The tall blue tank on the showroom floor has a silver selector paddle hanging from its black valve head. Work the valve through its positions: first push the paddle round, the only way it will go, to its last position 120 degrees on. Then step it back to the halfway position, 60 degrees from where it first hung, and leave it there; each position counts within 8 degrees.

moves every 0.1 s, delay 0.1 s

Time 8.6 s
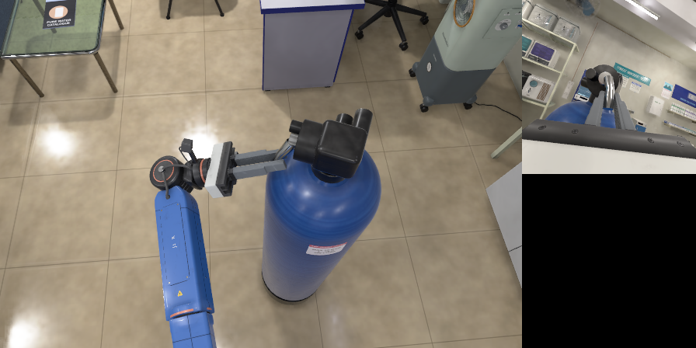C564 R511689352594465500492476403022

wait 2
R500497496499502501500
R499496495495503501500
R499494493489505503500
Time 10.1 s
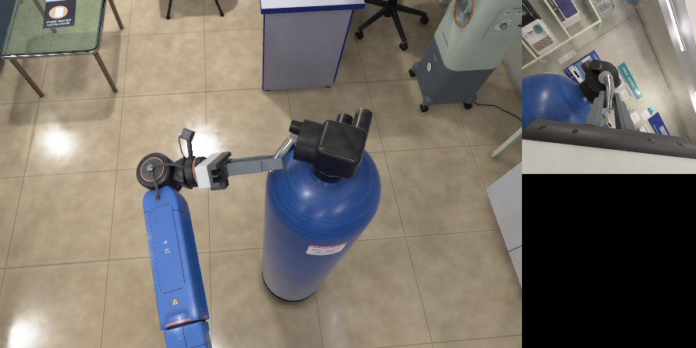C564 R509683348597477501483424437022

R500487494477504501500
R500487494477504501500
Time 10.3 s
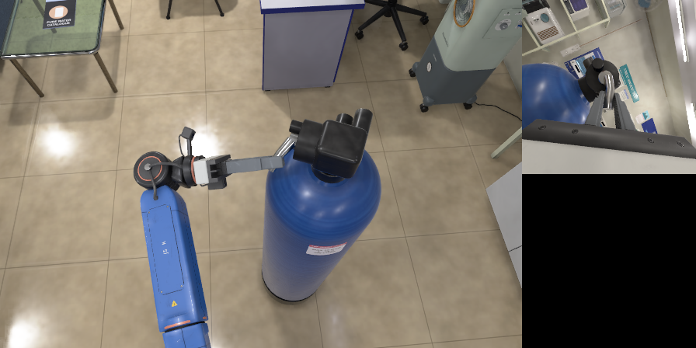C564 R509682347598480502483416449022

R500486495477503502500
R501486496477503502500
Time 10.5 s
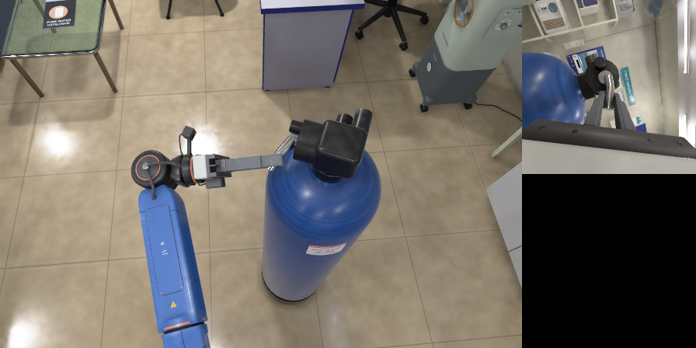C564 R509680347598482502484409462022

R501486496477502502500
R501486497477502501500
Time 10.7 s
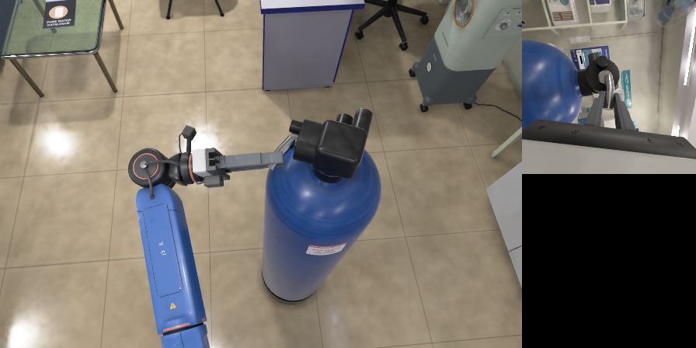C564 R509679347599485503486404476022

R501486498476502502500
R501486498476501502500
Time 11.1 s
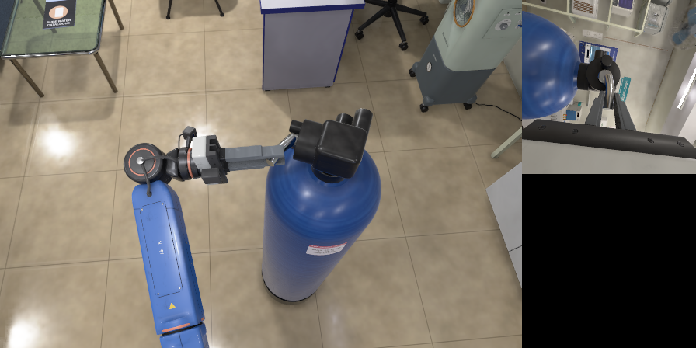C564 R509675348599490505490401505022

R502486501477501503500
R502487501477500503500
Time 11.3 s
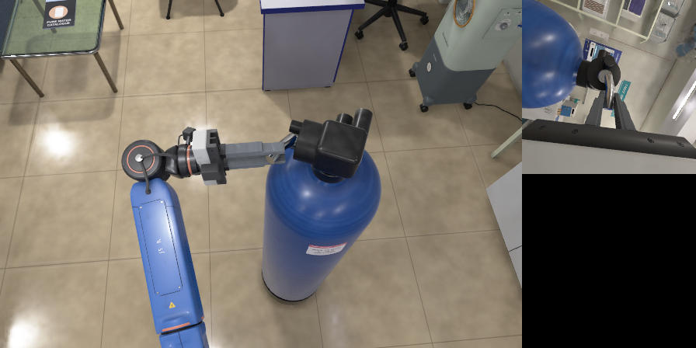C564 R509673348600493506492402520022

R502487502478501503500
R503488502478501503500
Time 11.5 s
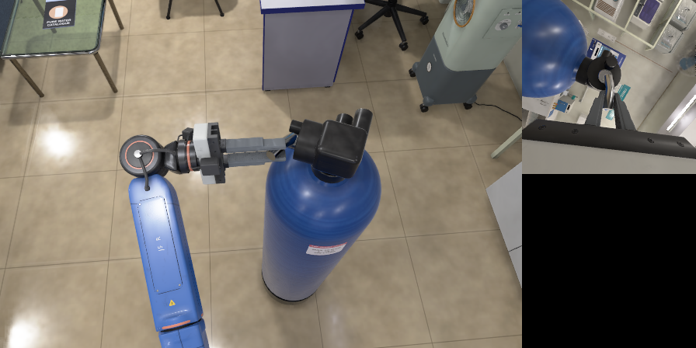C564 R510672349600497506495406534022

R503488503477501503500
R503488504478501503500
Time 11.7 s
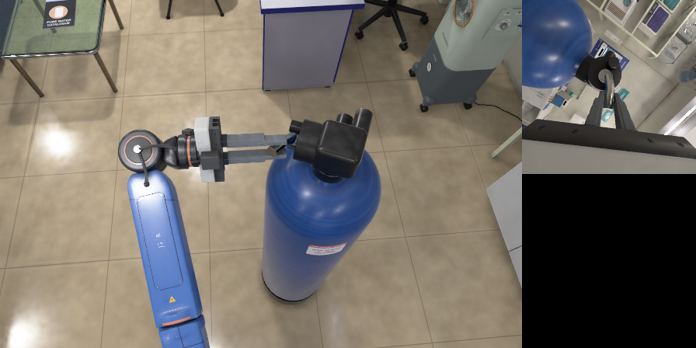C564 R510670350600501506498412547022

R503489504478501504500
R503490504479501504500
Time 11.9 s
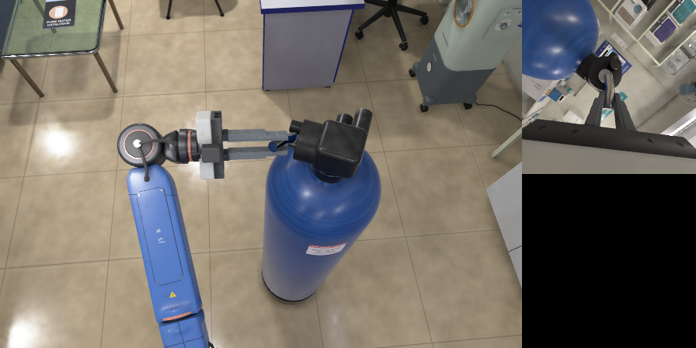C564 R510669351600505506500420560022

R503491504481502503500
R503492502485502502500
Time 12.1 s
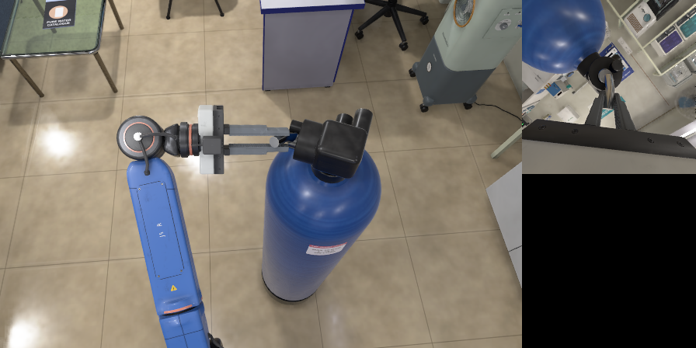C564 R511668353599509506503429570022

R502493501490502501500
hold
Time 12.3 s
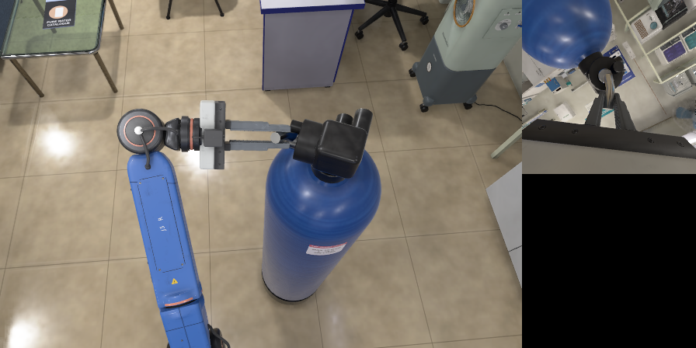C564 R511668354599512505504436577022

R501495498497502499500
hold
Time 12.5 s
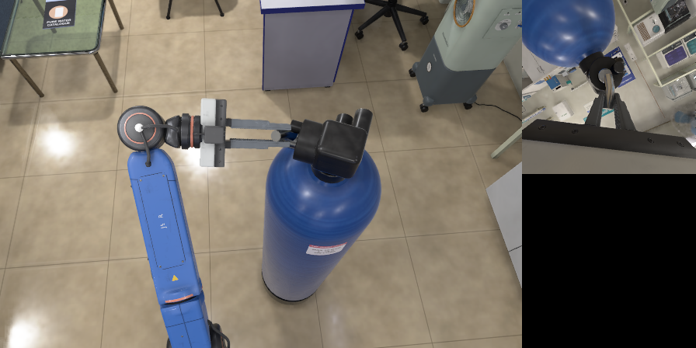C564 R511667354599513504505439579022

hold
R501495496501502499500
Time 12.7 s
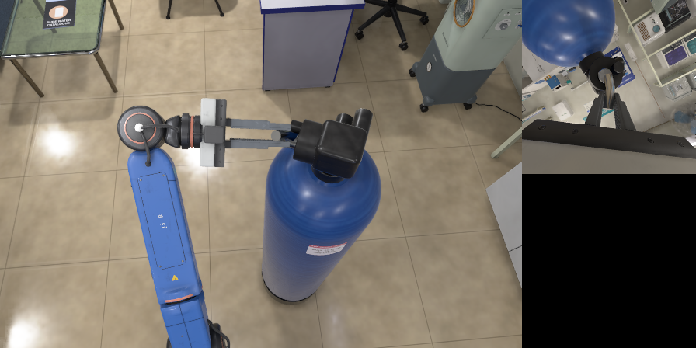C564 R511667354599513504505439579022

R500496495505501498500
R499497493511501496500
R498499490517501495500
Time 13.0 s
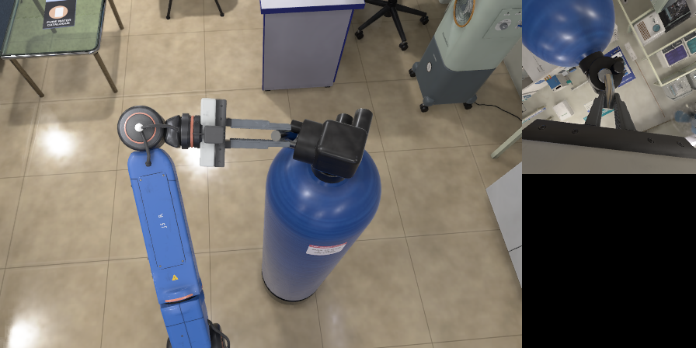C564 R511667354599513504505438578022

R498500489520500494500
R498501489521499494500
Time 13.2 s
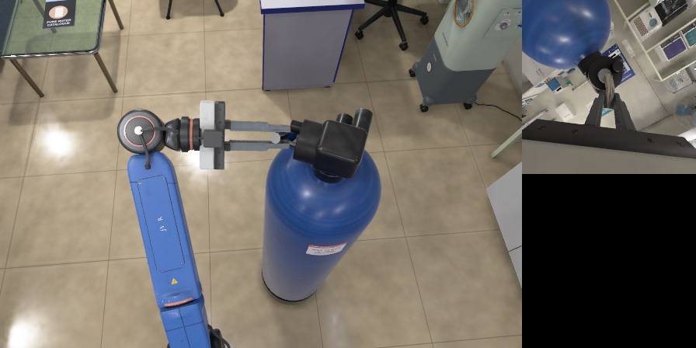C564 R511668353600508504503429570022

R498502489522499495500
R498503490522499495500
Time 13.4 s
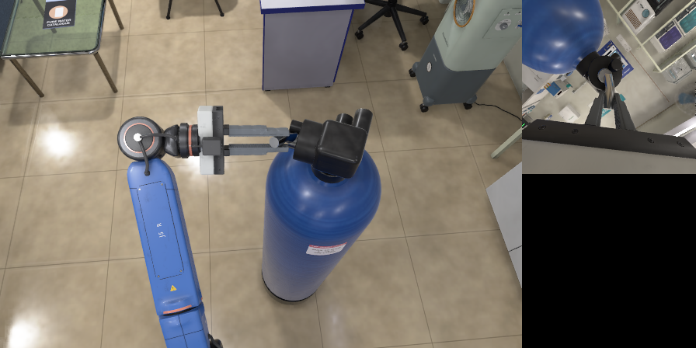C564 R511669352600505505500423563022

R498503490522499496500
R498504491522499496500
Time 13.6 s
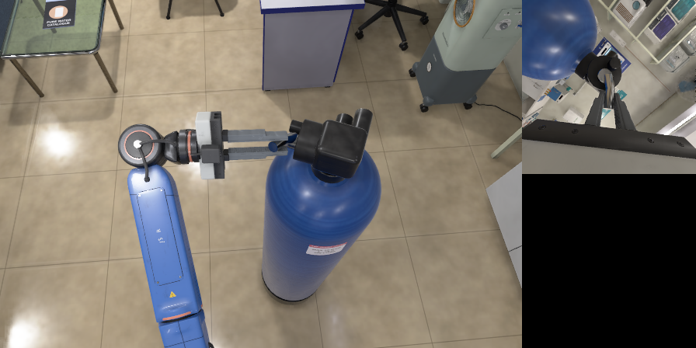C564 R510670351600500505497415553022

R498504491522498497500
R498505492523498497500
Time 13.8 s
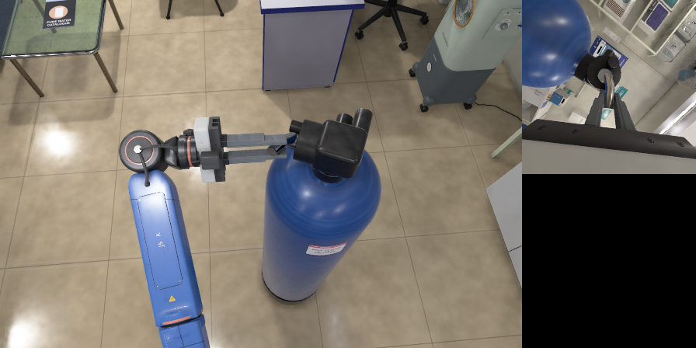C564 R510671349600496505494409542022

R499505492523498497500
R499505493523498497500
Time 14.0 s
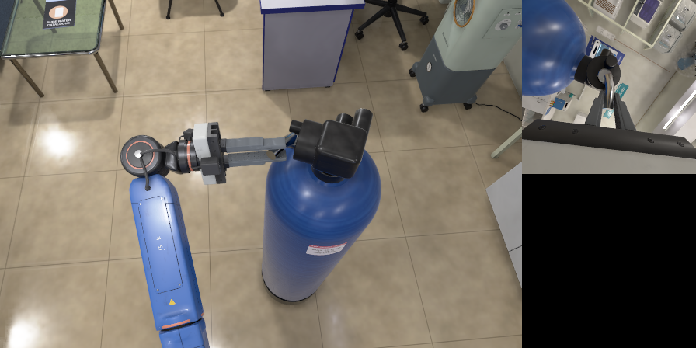C564 R510672349600493505492405529022

R499506494523497497500
R499506494523497497500
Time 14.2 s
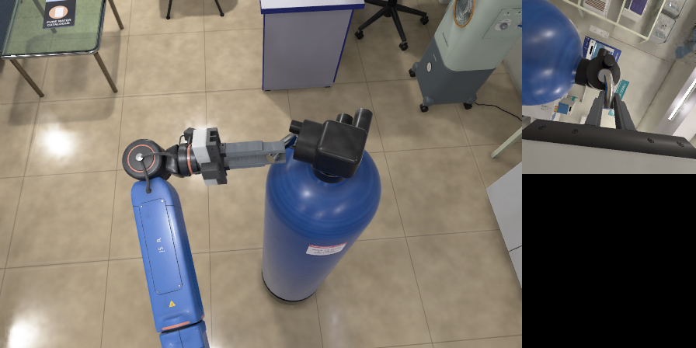C564 R509674348599490504490402517022

R499505495521497497500
R499504496518497498522
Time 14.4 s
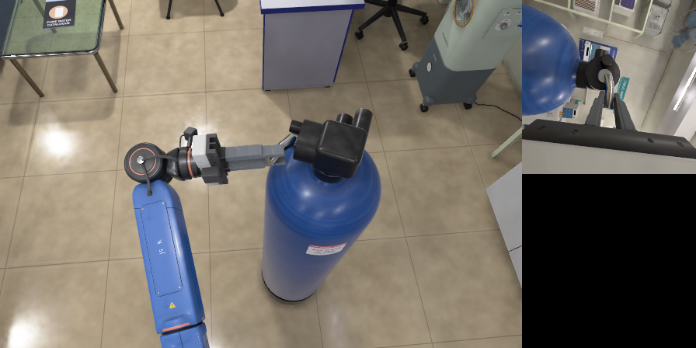C564 R509675347599488504487401503022

R499502497514497498500
R499501497510498498500
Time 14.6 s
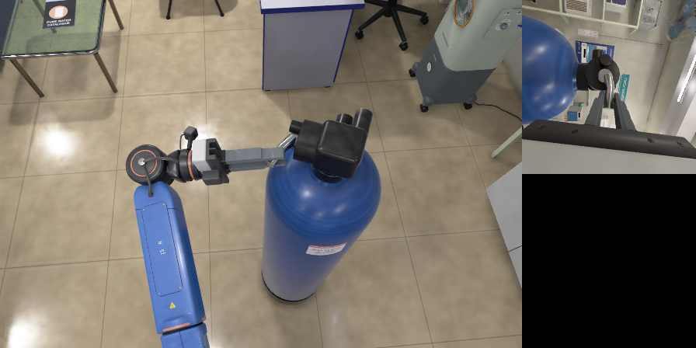C564 R509676347599486503486401493022

hold
hold
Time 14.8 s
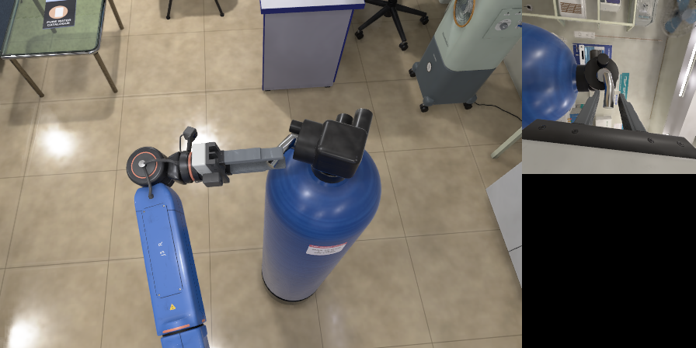C564 R509677346599485503485402487044

hold
R500498499501499500500
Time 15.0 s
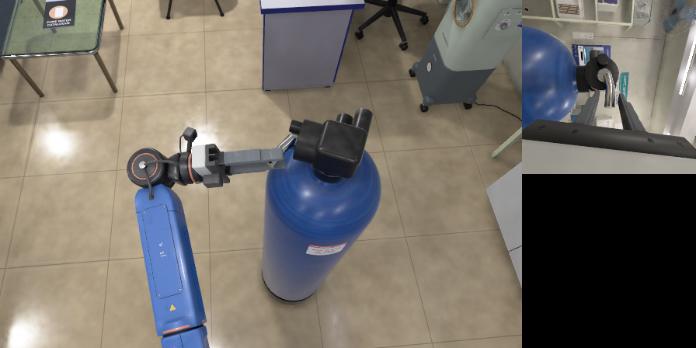C564 R509677346599484503485402485044

hold
hold
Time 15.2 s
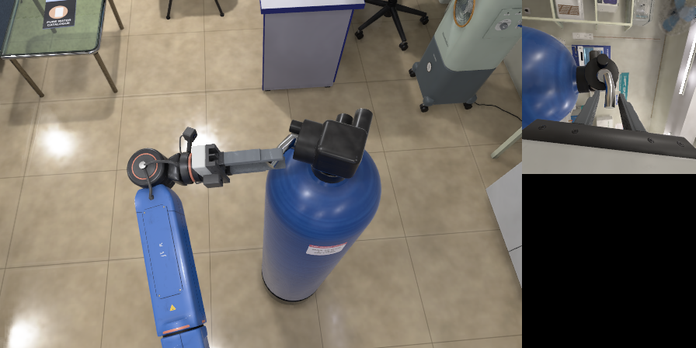C564 R509677346599484504485402484044

hold
hold
R490500498
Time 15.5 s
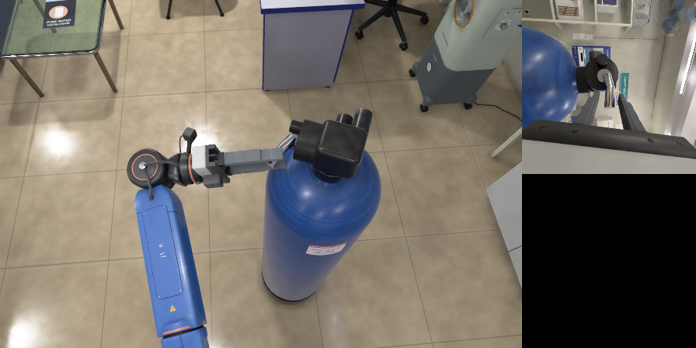C564 R509677346599484504485402484044

R479502498
R467504498
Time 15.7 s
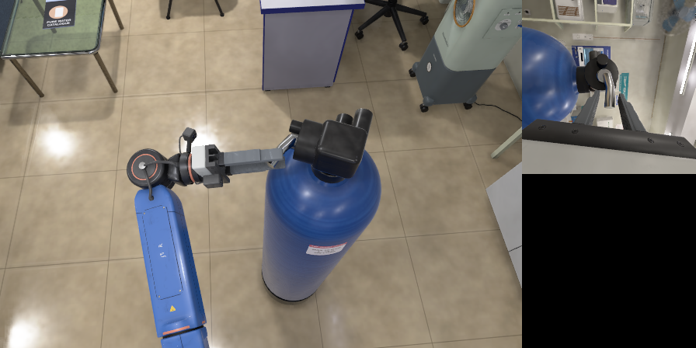C564 R508677346599484504485402484044

R461504498
R463504498
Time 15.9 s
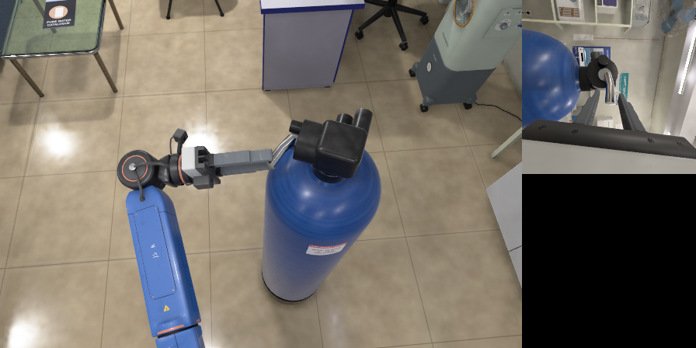C564 R502678346599484504485402484044

R470503498
R484501497
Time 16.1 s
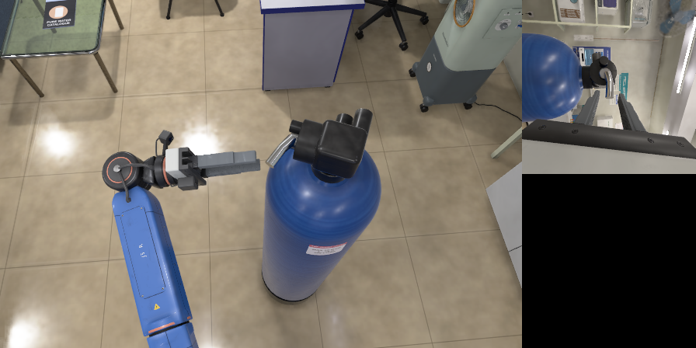C564 R494679346599484504485402484044

R494499498
hold
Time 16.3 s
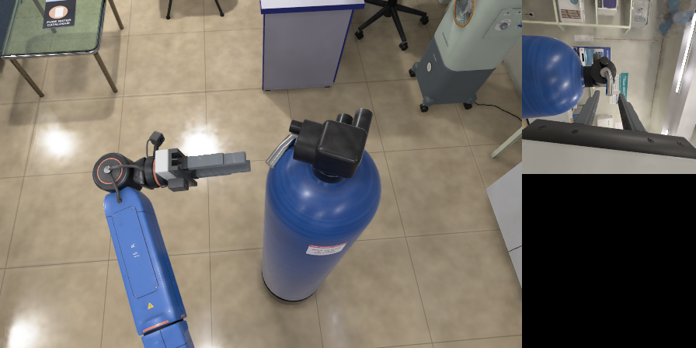C564 R490680346599484504485402484044

hold
hold
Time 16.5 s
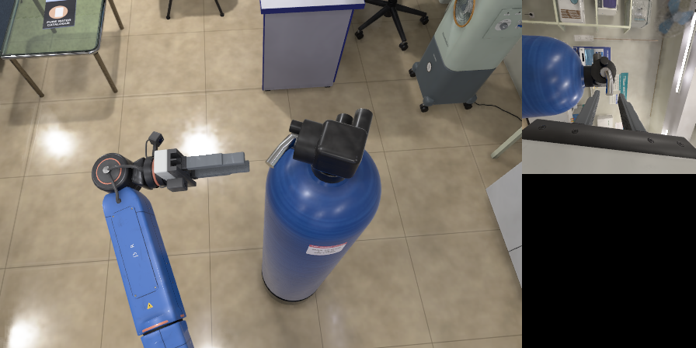C564 R490680346599484504485402484044

hold
hold
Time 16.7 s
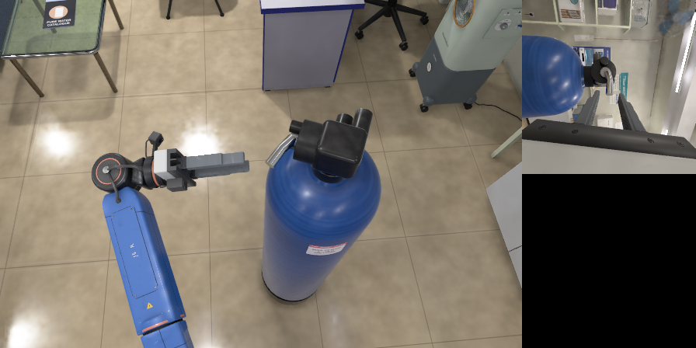C564 R490680346599484504485402484044

hold
hold
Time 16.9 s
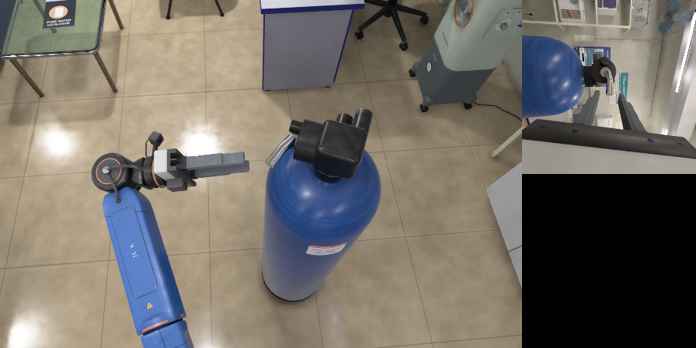C564 R490680346599484504485402484044

hold
hold
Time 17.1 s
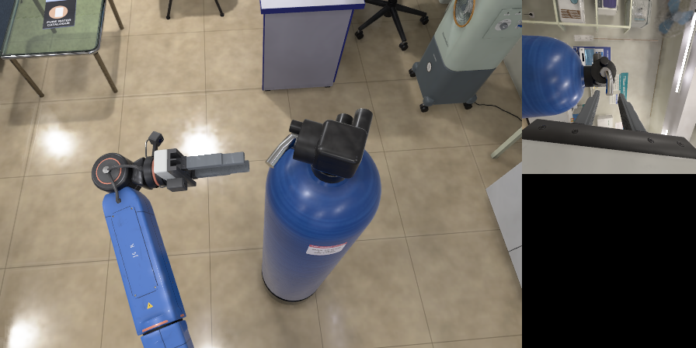C564 R490680346599484504485402484044

done
